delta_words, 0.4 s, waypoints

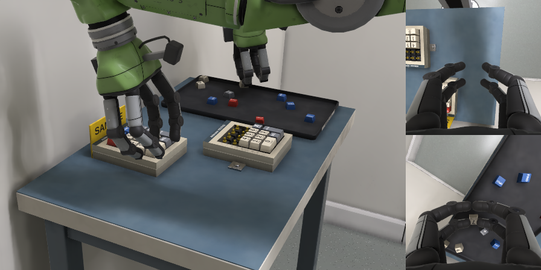R 120 425 1127, 14 99 2, 15 0 -99, 0, tips 18 -10 128, 18 6 127, -18 13 130, -18 -13 130. L -59 350 686, 32 95 -4, -42 10 -90, 30, tips 18 23 146, 18 -23 147, -18 -23 147, -18 23 147. Base. Camera 452, 1 44 90, 100 -2 0

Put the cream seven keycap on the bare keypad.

R left 16 up 35 near 136 cw 16 close 1t500500500i500500500m500493496r500507496 L near 1 close 1t500500500i500500500m500500500r500500500 B500500500
